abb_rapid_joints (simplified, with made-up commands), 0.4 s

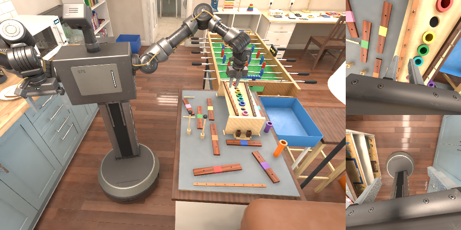R joints 140 25 -94 126 -75 46 -165, 358 -146 381, 0 0 -100, 0 -100 0, 110. L joints 28 129 -64 92 -61 32 61, 119 762 230, -3 0 -100, 15 99 -1, 24. Torso joints 747. Base. Camera 1014 237 866, -73 12 -67, 17 99 0
T_ROB_R: MoveAbsJ [139.5,25.4,-93.6,125.9,-75.5,46.3,-164.7], v10, fine, tool0;
T_ROB_R: g_MoveTo 110.0;
T_ROB_L: MoveAbsJ [27.8,128.6,-64.1,91.7,-61.0,32.1,61.4], v10, fine, tool0;
T_ROB_L: g_MoveTo 23.8;
Set_torso [746.6];
Set_base [0.0,0.0,0.0];

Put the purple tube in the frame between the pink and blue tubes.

T_ROB_R: MoveAbsJ [139.0,25.1,-94.4,124.7,-75.9,45.9,-166.2], v40, fine, tool0;
T_ROB_L: MoveAbsJ [26.8,128.0,-63.1,91.4,-61.3,32.0,61.8], v20, fine, tool0;
Set_base [20.5,0.1,0.6];
